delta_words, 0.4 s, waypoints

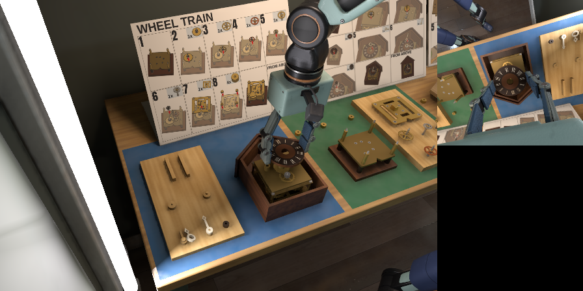R 149 525 507, 0 100 0, -93 0 -38, 78. Camera 1511, 1 72 70, 100 -2 0

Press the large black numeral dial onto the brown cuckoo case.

R down 10 tipaway 0 close 10
